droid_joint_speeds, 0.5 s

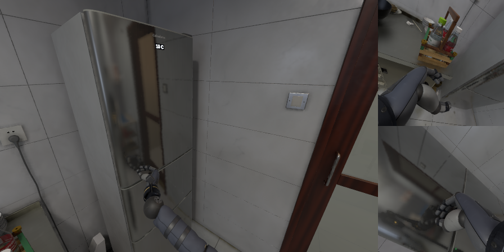R joints 23 12 -16 90 -48 -40 149, 721 -248 307, 95 30 0, 30 -95 0, 4, tips 15 37 125, 23 55 125, 7 56 125, -10 40 66, -22 39 59. L joints -23 21 -7 128 19 -43 78, 425 152 134, 38 -77 -51, -82 -54 21, 57, tips 15 -11 125, 24 -82 126, 6 -83 126, -10 -40 66, -22 -39 59. Torso joints 797. Base. Head -39 20. Camera 120 -60 749, 73 -59 -35, -63 -77 0

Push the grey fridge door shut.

[-0.24, 0.09, 0.04, 0.35, 0.09, -0.08, -0.09, 0.94, 0.000, 0.000, 0.000, -0.002, -0.003, 0.000, -0.002, 0.000, 0.000, 0.000, 0.000, 0.000, 0.000, 0.000, 0.000, -0.01, 0.00, 0.00, 0.01, -0.01, 0.00, 0.00, 0.41, 0.000, 0.000, 0.000, 0.000, 0.000, 0.000, 0.000, 0.000, 0.000, 0.000, 0.000, 0.000, 0.000, 0.000, 0.000, 0.000, 0.000, 0.000, 0.002, 0.00, 0.00]
